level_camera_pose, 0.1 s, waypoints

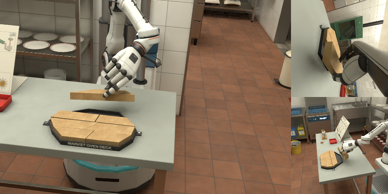R -108 637 1270, -66 74 -12, 1 -16 -99, 30, tips 22 32 176, 22 102 178, 9 64 89, -14 61 79, -31 60 72. Base. Camera 730, 3 46 89, 100 -7 0
R473659568434574488501484401030t500500500i500500500m500500500r500500500l500500500 B500500500

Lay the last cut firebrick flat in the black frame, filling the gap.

R469660566432573493491482402013t500524494i502476494l501500500
